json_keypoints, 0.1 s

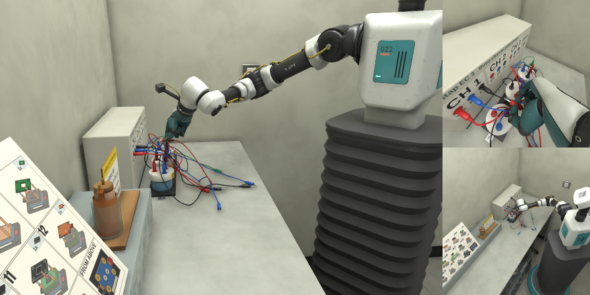R 367 -601 165, 40 -8 -91, -50 -85 -15, 0, tips 20 35 106, 19 55 108, 6 45 62, -10 43 56, -22 42 51. Base. Camera 1002 259 512, -69 -65 -33, -69 73 0
{"arm": {"points": [319.0, -591.0, 275.0, 371.7, -591.9, 166.7, 361.5, -609.1, 163.8], "thumb": [20.3, 35.1, 106.1], "index": [18.5, 55.2, 108.1], "middle": [6.5, 45.3, 62.4], "ring": [-10.1, 43.4, 55.9], "little": [-21.7, 41.6, 50.7]}, "base": [0.0, 0.0, 0.000]}

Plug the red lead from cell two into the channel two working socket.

{"arm": {"points": [310.6, -636.2, 260.8, 374.8, -637.1, 158.9, 362.7, -652.0, 153.4], "thumb": [21.4, 50.6, 97.6], "index": [22.1, 40.2, 97.6], "middle": [6.5, 45.3, 61.8], "ring": [-10.2, 43.5, 55.6], "little": [-21.3, 41.6, 51.0]}, "base": [0.0, -0.1, 0.000]}
